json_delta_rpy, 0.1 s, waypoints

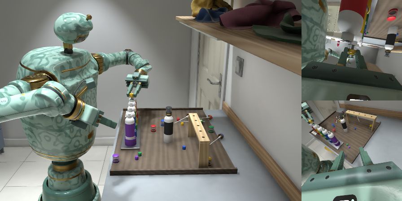R 387 -332 224, 42 70 -57, 86 -51 1, 46. L 324 115 175, -3 -91 -42, 100 -4 0, 24. Base. Camera 715 -1080 570, -23 92 -32, 97 24 0

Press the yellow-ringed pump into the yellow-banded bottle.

{"right": {"position": {"x": -0.2, "y": 0.8, "z": 0.1}, "rotation": {"roll": -0.2, "pitch": -0.1, "yaw": 0.1}}, "left": {"position": {"x": 0.4, "y": 0.8, "z": -14.5}, "rotation": {"roll": -0.1, "pitch": 0.5, "yaw": 0.0}, "grip": 0.00}, "base": {"forward": 0.1, "left": 0.1, "turn_left": 0.0}}
